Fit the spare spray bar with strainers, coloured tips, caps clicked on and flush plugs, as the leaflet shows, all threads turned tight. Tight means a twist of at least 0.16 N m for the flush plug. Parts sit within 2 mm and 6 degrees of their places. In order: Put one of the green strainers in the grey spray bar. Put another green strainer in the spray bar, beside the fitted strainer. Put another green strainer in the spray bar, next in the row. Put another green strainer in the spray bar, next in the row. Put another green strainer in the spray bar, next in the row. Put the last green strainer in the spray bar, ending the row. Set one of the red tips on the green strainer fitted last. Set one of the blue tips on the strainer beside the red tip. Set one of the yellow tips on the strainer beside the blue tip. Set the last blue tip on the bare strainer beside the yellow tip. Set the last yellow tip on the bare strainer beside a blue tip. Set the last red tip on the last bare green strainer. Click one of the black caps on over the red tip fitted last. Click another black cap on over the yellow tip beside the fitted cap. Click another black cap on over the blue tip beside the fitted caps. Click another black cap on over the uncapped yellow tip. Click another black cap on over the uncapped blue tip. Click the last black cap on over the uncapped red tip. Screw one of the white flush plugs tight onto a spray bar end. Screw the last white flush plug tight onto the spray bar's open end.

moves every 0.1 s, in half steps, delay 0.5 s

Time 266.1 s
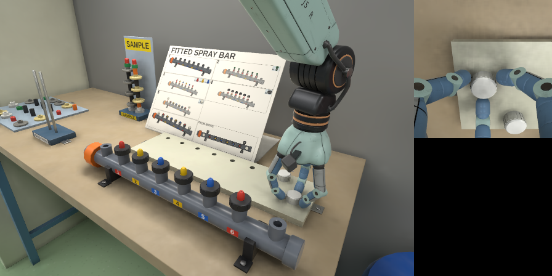C526 R547581352500600500459500591031t500477647i521512647m480511647e487469312

Rt500508496i490494494m511494494
hold
Rm509495495
Ri490495496
hold
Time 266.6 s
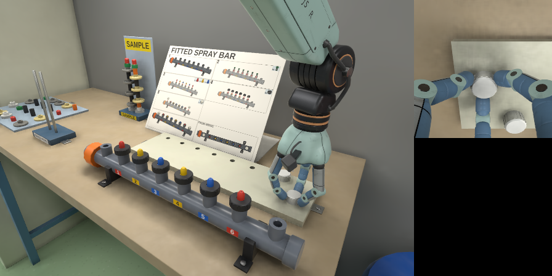C526 R547581352500600500459500591026t500480647i519511647m482510647e487469312

hold
R500484500500498500500
R498466496500490500500
R490450483500468500500
R481440468500448500500
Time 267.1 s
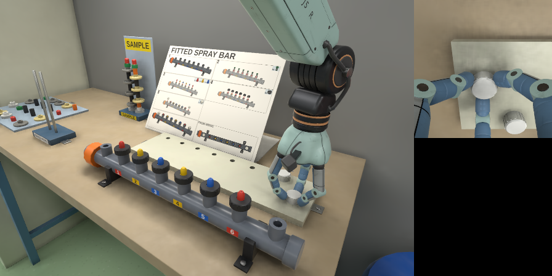C526 R547581352500600500459500591025t500480646i519511646m482510646e487469312

R471438448500438500500
R462444435500436502500
R457450430500434502500
R457454428500436502500
R459464429500436500500
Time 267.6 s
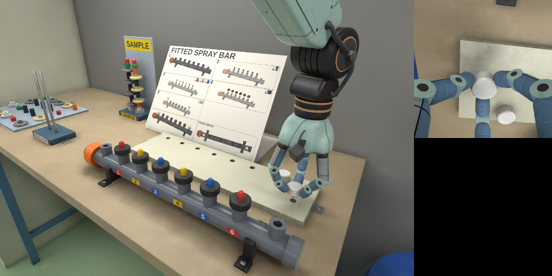C526 R545571348500600500440500580025t500480646i519511646m482510646e483461309

R462474431500434500500
R469488445498436502500
R476496460498440502500
R488500481498462500500
R497500494500486500500
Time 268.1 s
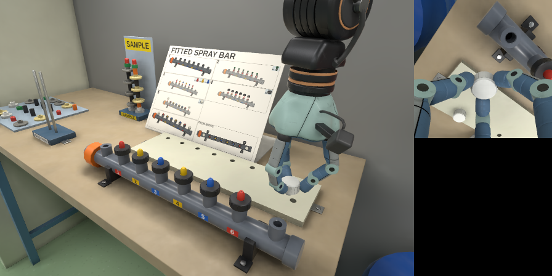C526 R534558329501600501405500531025t500480646i519511646m482510646e472443297

hold
Ri491494496m510496496
R500502502
R500514502
R500524500
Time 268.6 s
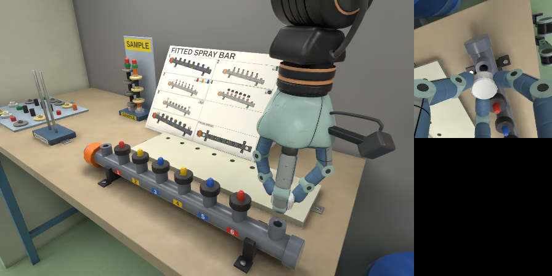C526 R529556320500600500401500490025t500480646i519511646m482510646e467439292

R500526500
R500522500
R500518500
R500514500
R500512500
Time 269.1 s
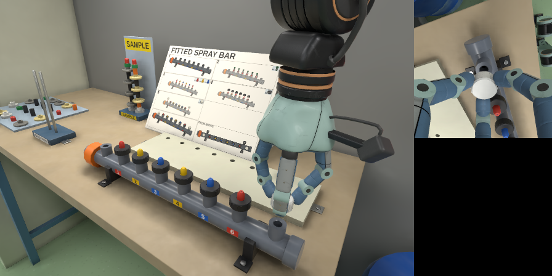C526 R529559320500600500401500490025t500480646i519511646m483510646e469440293

R500510500500506500500
R500504500500544500500
R500502498498586500500
R502502498498608500500
R500502498500610500500
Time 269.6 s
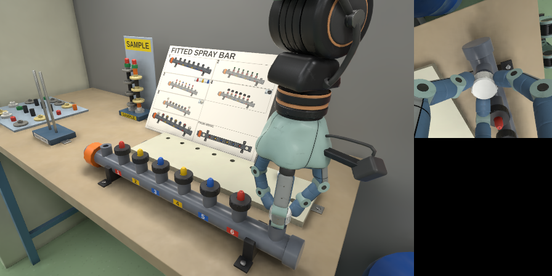C526 R529563320500600500401500490025t500481646i519511646m483510646e471442294

R500502498500610500500i489496496m509493496
R500502498498610500500
R500502500498608500500
R500502500500610500500
R500502500500608500500
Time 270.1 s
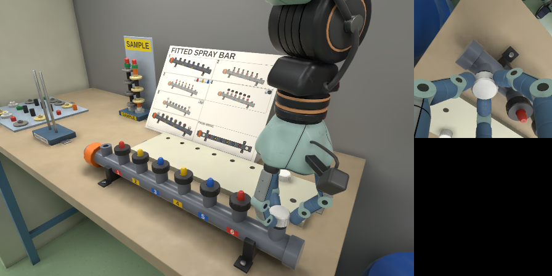C526 R529564320500600500420500560025t500481646i520510646m483511646e471442294

R498502500498610500500
R498502500498612500500
R500502500500610500500
R500502502500608500500
R500502502498608500500
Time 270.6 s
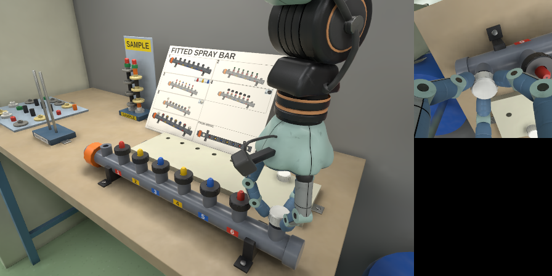C526 R529564320500600500509500600025t500481646i520510646m483511646e471442294

R500502502498610500500
R500502502500610498500
R500502502500610498500
R500502502500608500500
R502502502500610500500
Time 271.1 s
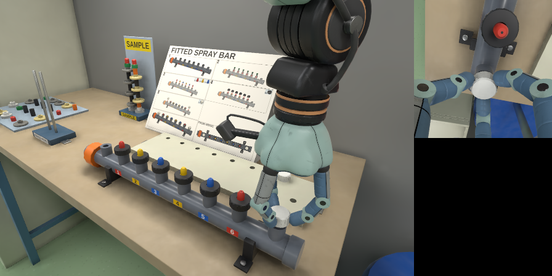C526 R529564320500600500590500543025t500480646i519510646m483510646e471442294

R502502502500612500500m509493495
R502502502498610500500
R502502502498610500500
R502502502500608500500
R502502502500610498500
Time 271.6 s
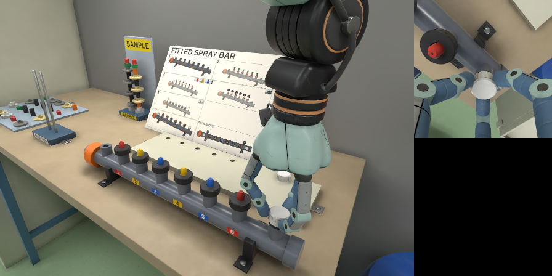C526 R528564320500600500583500445025t500480646i519510646m483510647e471442294

R502502502498612500500
R502502502498610500500
R502502500500608500500
R502502500500602500500t500505498i492497497m507495497
R502502500498566500500t500502499i497499499m503498499
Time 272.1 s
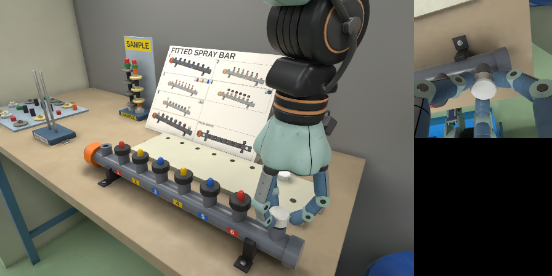C526 R529564320500600500496500400025t500480646i519511646m482510646e471442294

R502502500498522500500t500499500i501500500m499501500
Rt500497500i503501500m497501500
R500502500t500495500i504502500m496502500
Rt500494500i505503500m496503500
Ri502501500m497502500
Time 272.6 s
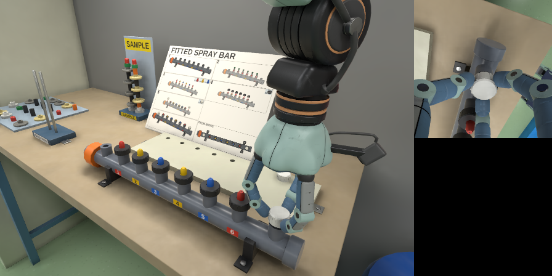C526 R529564320500600500419500441026t500480646i519511646m481510647e471442295

hold
hold
hold
R500498500502454500500
R500498500502408500500
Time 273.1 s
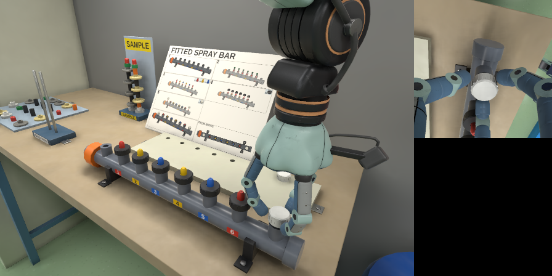C526 R529565320500600500419500442038t500474646i524514646m477513647e472442295

R500500500500392500500
R500500500500390500500
R500500500502388500500
R500500500502388500500
R500500498502388500500
R500500500500392500500
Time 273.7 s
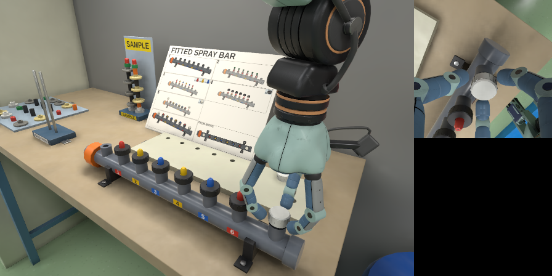C526 R529564320500600500460500408038t500473646i523514646m476513647e471442295

R500500500500388500500
R500500500500390502500
R500500500500390502500
R500500500502390500500
R500500500502388500500
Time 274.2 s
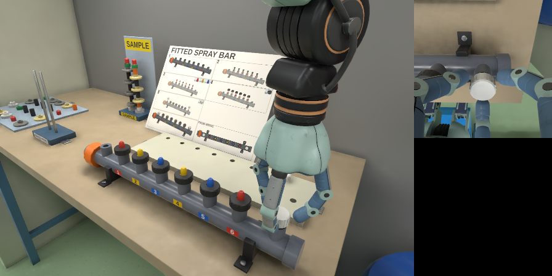C526 R529564320500600500560500420038t500473646i523514646m476513647e471442294

R500498500500388500500
R500500500500390500500
R500500500500388502500
R500500500500390502500
R500500500502392500500
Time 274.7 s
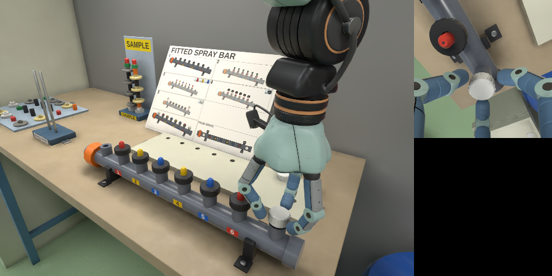C526 R529564320500600500599500512038t500473646i523514646m476513647e471442294

R500500498502390500500
R500498498500388500500
R500498500500390500500
R500500502500390500500
R500500500500390500500
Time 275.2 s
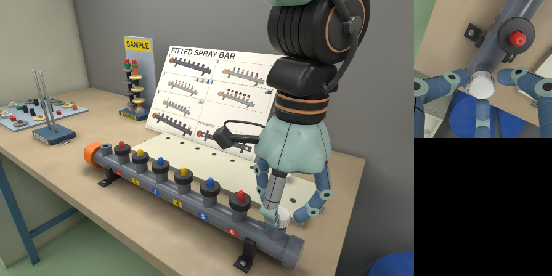C526 R529564320500600500540500592038t500473646i523514646m476513647e471442294

R500500500502390500500
R500500500502388502500
R500500500500392500500t500504500i496498500m505498500
R500500500500390500500
R500498500500398500500t500504500i496498500m505497500
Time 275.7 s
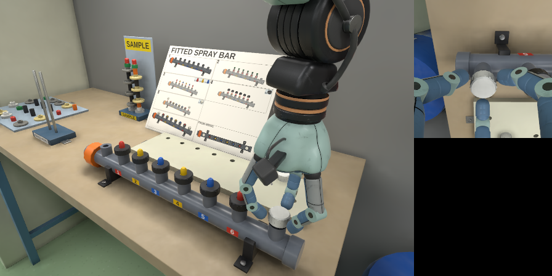C526 R529564320500600500441500581038t500473646i523514646m476513647e471442294

R500500500500436500500t500504500i496498500m505497499
R500500500500476500500t500504500i499499500m505497499
Rt500504501i501500500m501500500
Rt500501500i497498499m503499499
R500500498500508500500t500503498i492495497m508497497
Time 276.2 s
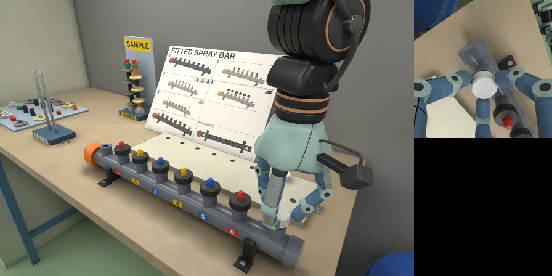C526 R529564320500600500400500492030t500477646i520512646m480511647e471442294

R500500498500546500500t500504497i491494496m509496496
R500500500500588500500i493496497
R500500500500608500500t500505498i492497497m508495496
R500500500500612500500i491497496m509495496
R500500500498612500500t500506498i490496496m510494496
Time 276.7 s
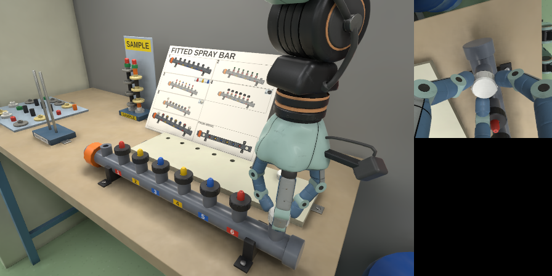C526 R529564320500600500401500484027t500480647i519511647m481510647e471442294

R500500500498610500500t500507497i489496495
R500500500498610500500
R500500500500612500500
R500500500500612498500
R500500500498612500500
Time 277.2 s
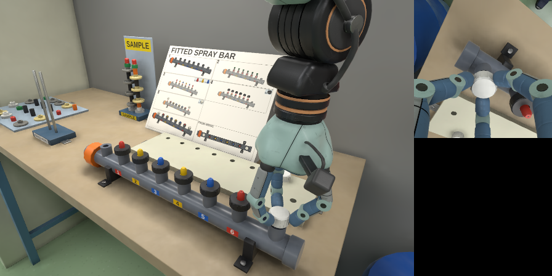C526 R529564320500600500429500570025t500480646i519510646m482510647e471442294

R500500502498608500500
R500500502500610500500
R500500500500610500500
R500500500500610500500i490497496m510496495
R500500502498612500500
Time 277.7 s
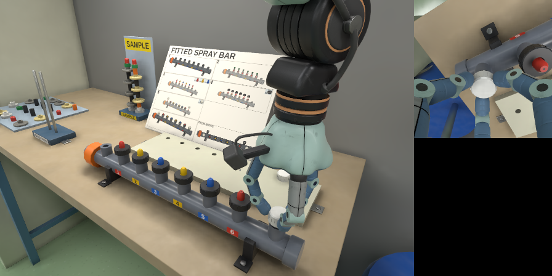C526 R529564320500600500525500597025t500480646i519510646m482509647e471442294

R500500502498610500500
R500500502500612500500
R502500500500612498500
R502500500498610500500
R502500502500610500500
